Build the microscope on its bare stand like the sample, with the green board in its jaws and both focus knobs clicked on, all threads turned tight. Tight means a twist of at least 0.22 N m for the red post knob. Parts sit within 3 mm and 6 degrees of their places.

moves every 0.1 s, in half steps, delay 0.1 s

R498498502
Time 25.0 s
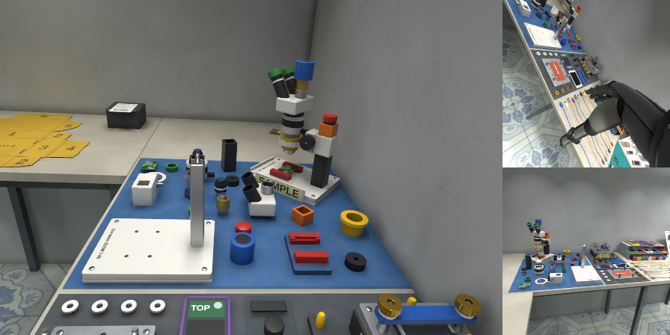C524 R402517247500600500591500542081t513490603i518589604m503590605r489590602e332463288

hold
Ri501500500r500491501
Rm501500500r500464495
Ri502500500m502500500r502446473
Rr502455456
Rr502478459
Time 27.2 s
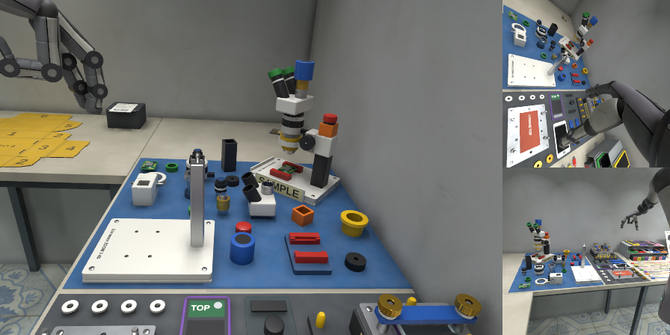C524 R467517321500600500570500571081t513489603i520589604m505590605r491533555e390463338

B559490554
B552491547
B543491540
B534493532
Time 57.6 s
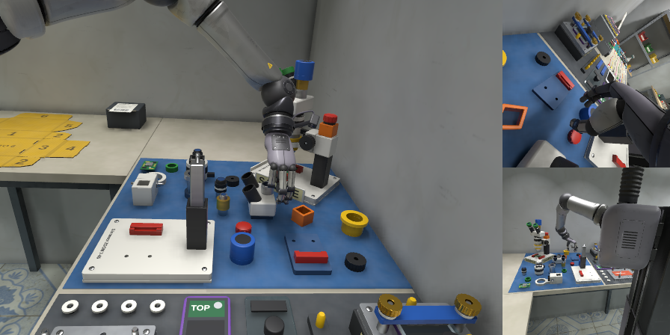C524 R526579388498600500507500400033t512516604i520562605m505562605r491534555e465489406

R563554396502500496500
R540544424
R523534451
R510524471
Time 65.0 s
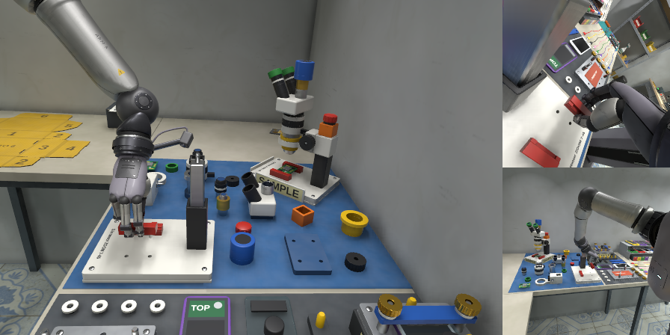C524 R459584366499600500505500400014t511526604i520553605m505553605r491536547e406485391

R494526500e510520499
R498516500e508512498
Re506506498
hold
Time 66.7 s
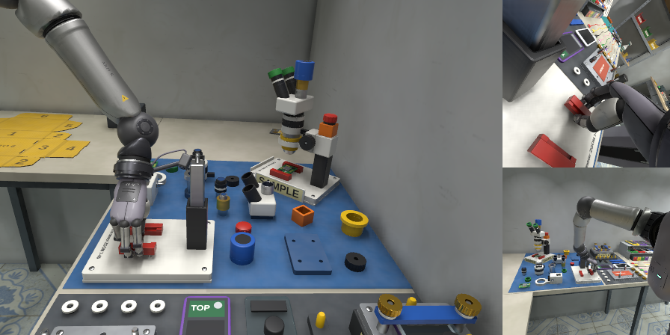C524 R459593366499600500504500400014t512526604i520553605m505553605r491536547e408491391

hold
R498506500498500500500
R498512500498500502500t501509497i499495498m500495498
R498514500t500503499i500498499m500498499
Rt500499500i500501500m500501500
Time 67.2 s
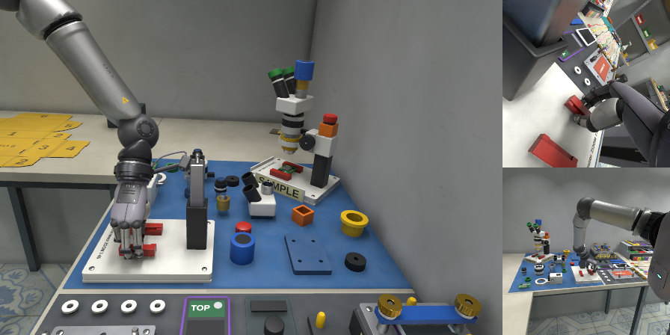C524 R459594366499600499504500400015t512525604i520553605m505553605r491536547e409493391

Rt500498500i500502500m500502500
Rt500497500i500504500m500503500
Rt500495500i500504500m500504500
Ri500504500
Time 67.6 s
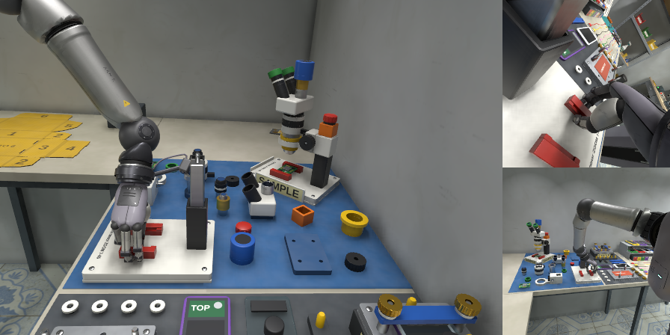C524 R459595366498600499504500400018t512524604i520555605m505556605r491536547e409493391

Rt500495501i500504501
R498498500t500493501i500505501m500504500r500499501
R498482500t501493501i500506501m500504500r500499504
R498464502500498500500t501491500i500508500m500505500r500498505
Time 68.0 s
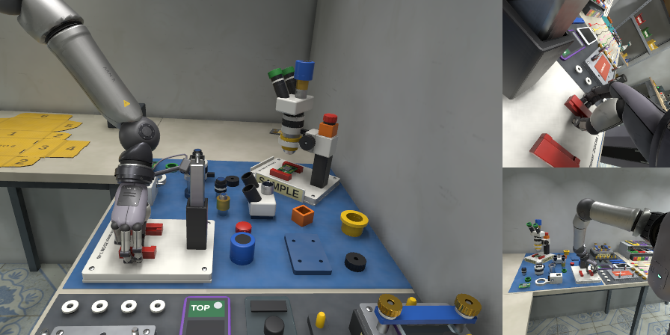C524 R459594366498600499504500400027t512519604i520559605m505560605r491535548e409493391

R495448516500490500500t501488500i500512500m500510500r500499505
R488442541500478498500t500492500i500508500r500499505
R478446579502458498500
R468450618502440498500t500499500r500500502
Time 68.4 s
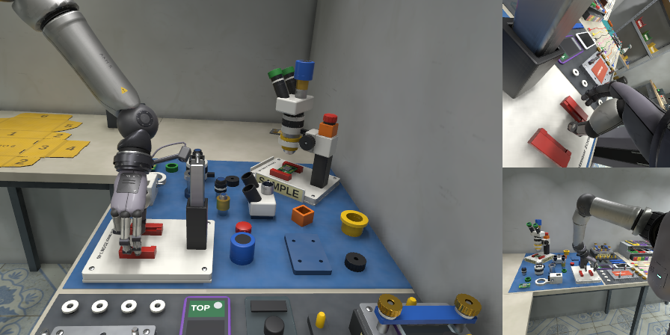C524 R458587370499600499512500401049t512508604i520570606m505569605r492533554e403486393

R460458650504424498500m500501500
R455464667504416496500e408474533
R453472675504414496500
R454478679504414496500
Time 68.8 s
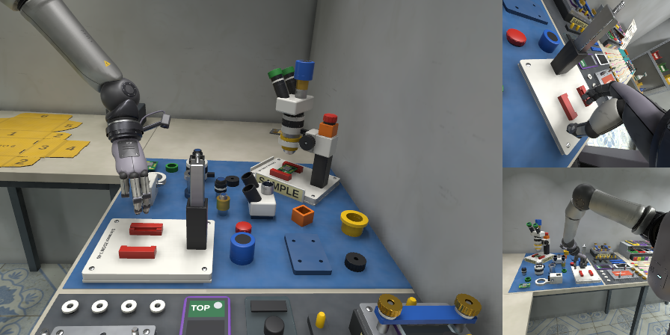C524 R452580393500600501551501414050t512508604i520571606m505570605r492534555e388481399

R454484679504416498500
R452490679504416498500
R452496681506416498500
R452504679506416496500
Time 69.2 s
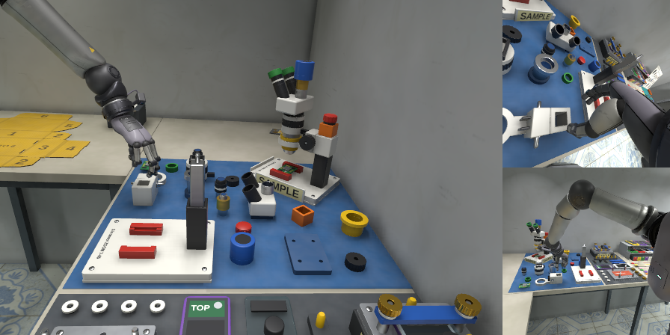C524 R446578423501600503585501447050t512508604i520571606m505570605r492534555e379483402

R453516677506418496500
R455528669506422498500
R462544644504436498500
R470554612504452498500
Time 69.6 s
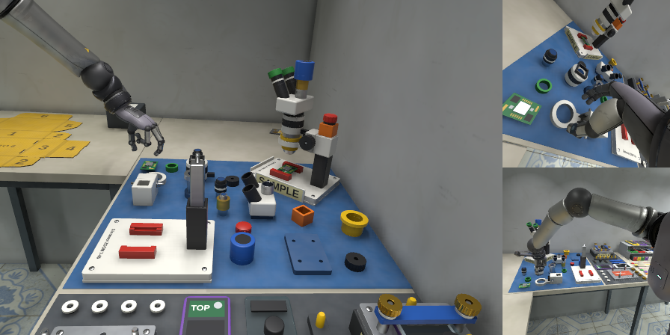C524 R438581452500600505600500491050t512508604i520571606m505570605r492534555e378493404

R482554569504472498500
R490546537
R497534514502496500500
R498522504
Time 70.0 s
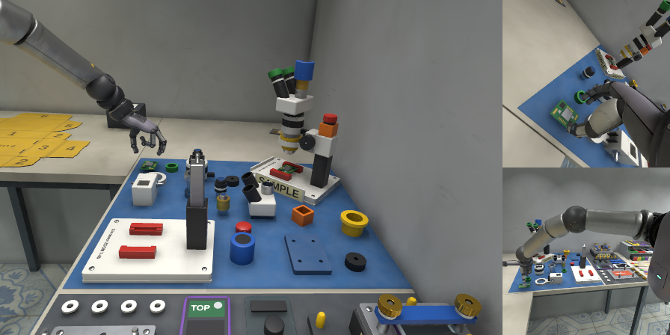C524 R435590464500600507600499507050t512508604i520571606m505570605r492534555e380504405

hold
hold
hold
hold
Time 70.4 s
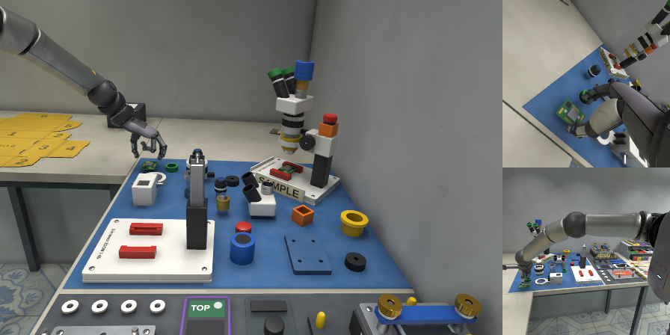C524 R436592465500600507600500507050t512508604i520571606m505570605r492534555e381506405

hold
hold
R500496498
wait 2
Ri500501500m500499500
Rt500496501i499506501m499491498
R498498498t500489500i496512500m499473483
Rt500484499i494515498m500468467
Rt500486498i494512497m501477463
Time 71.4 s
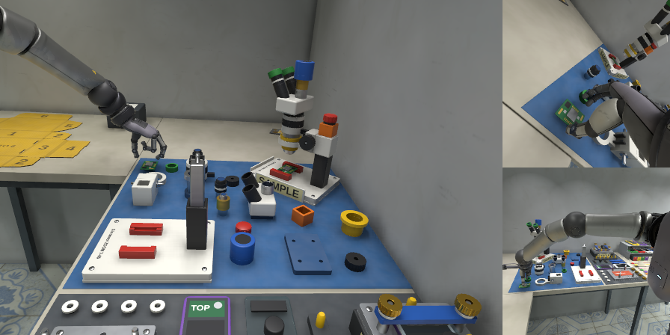C524 R436592465500600507600500507052t512502605i517579606m504552596r492534555e381506405

Rm501491474
hold
Ri500501500m500500495
Rt500499500m500500498
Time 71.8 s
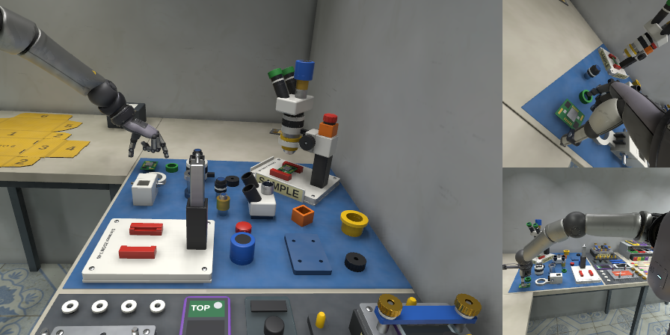C524 R436592465500600507600500507060t512490603i513589603m505537564r492534555e381506405

hold
hold
R498504498t500507501i499493501
R498510496t500512498i499484493
R498516496t500515491i500483489
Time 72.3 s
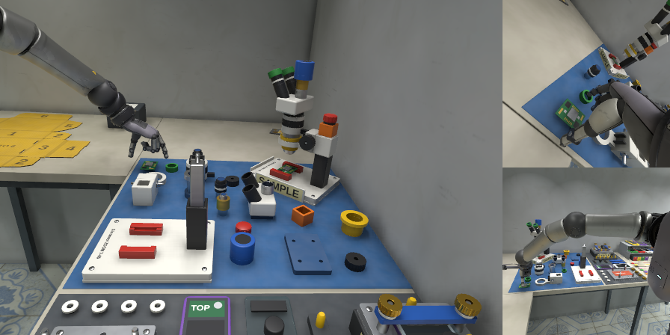C524 R436593464500600507600500507051t513496604i512581604m505537563r492534555e381507405

R498516496t500513488i500491490
R498518498t500507497i500500501m500500499
R498518498t500500498i500500498m500499500
R498518498t500500499i500498499m500500499
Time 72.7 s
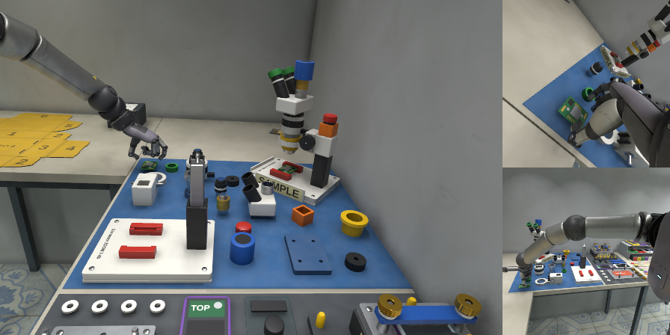C524 R436596464500600507600500507034t513508597i512572597m505537562r492534555e381510404

R498518498t500503497i501495497m500500498r500500498
R498518498m500500497
R498518498t500499499i500502500m500500501r500500501
R498518498t500500501i500500499m500500501r500500501
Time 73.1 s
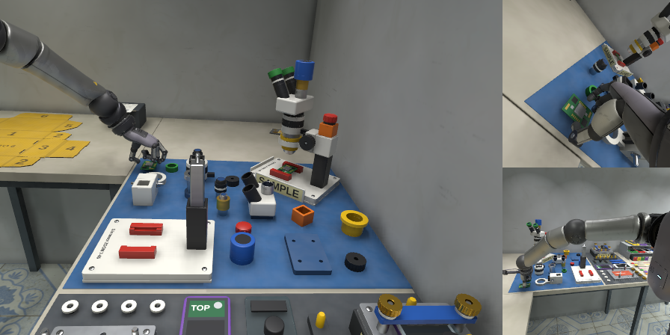C524 R435599464500600507600500507030t513510594i513568594m505536560r492534554e382513404

R498514500t500498498i500502498m500500502r500500502
Rt500500501i500500499
Rt500502500i500498500m500500498r500501498
R500500498t500500499i500501500m500500501r500501500
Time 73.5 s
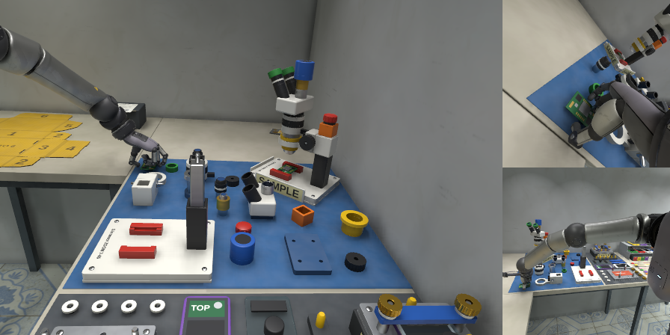C524 R435601464500600507600500507032t513509594i513569593m505536562r492534555e383516403

Rt500500497i500497498m500500501r500500501
Rt500501496
R498498498t500501499i500501500
Rt500504499i500498499m500500499r500500499
Rt500502500i500499500m500501500r500500499
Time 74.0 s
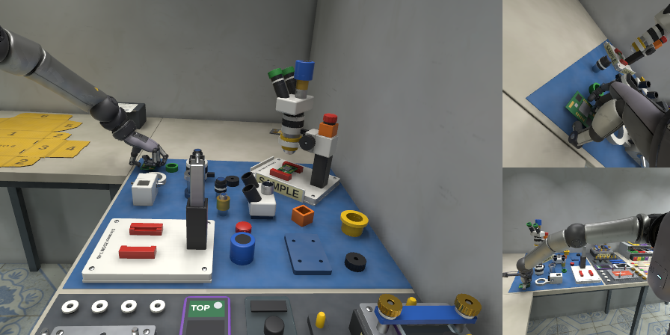C524 R436602464500600507600500507029t513510591i513568592m505536562r492534556e383516403

Ri500496499m500500499
Rt500502499i500496499m500500498r500500498
Rt501505499i501495500m500500501r500500501
Rt501505500m500500501r500500501
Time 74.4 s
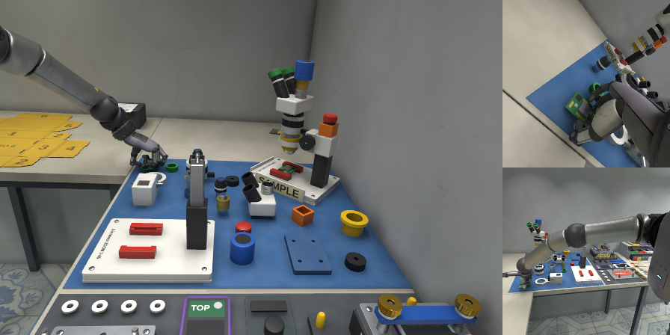C524 R436602464500600507600500507024t513513590i514563591m505537561r492534554e383516403

Rt501502500i500500501
Ri500498500r500500499
Rt500501500i500497499m500500497r500500497
Ri501495499
Rt500503499
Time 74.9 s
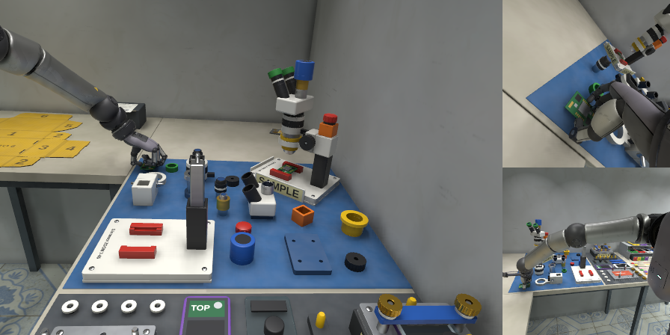C524 R436601464500600507600500507022t513514591i514562591m505537560r492534553e383516403

Rm500500497r500500498
Rr500500498
Rm500500497
hold
Rr500501499
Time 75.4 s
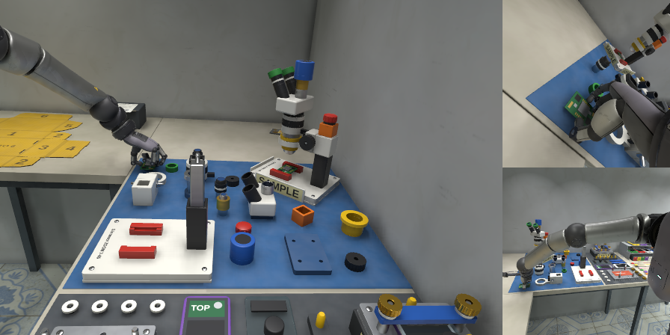C524 R436601464500600507600499507022t514515590i514562591m505537557r492534551e383516403

R498490498
R498472498
R502450492
R503430480
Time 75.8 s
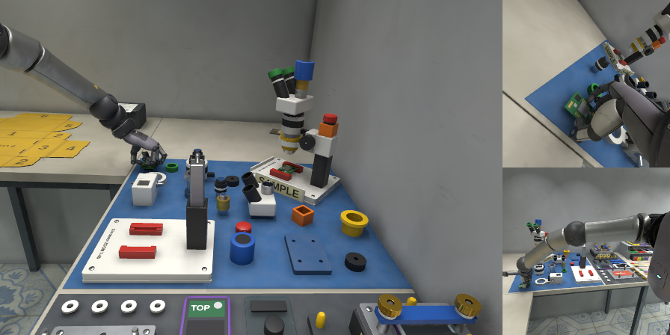C524 R436598464500600507600500507021t514516591i514562592m505537556r492535550e382512404

R509422451e484388505
R519422415e480374497
R530432380
R536448354
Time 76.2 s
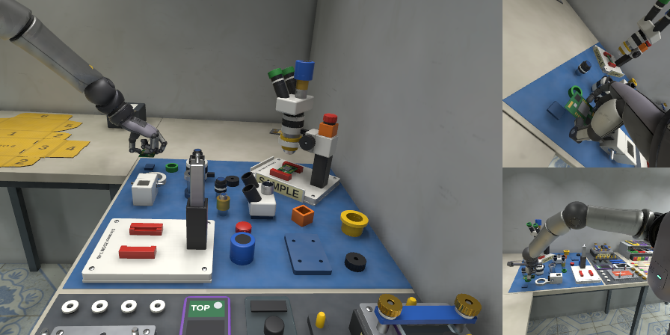C524 R439586453500600507600499508021t514516590i514562592m505537556r492535550e378493404

R539464340
R539478336
R537486338
R537494340
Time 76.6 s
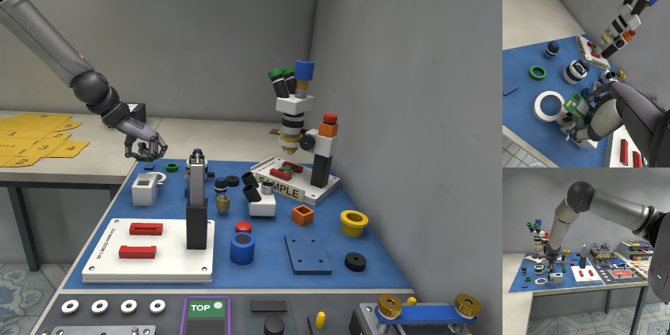C524 R445582427500600507600499508021t514516590i514562592m505537556r492535550e376482402

R539500338
R541504334
R543510331e544528500
R541516334498502500500e554544499
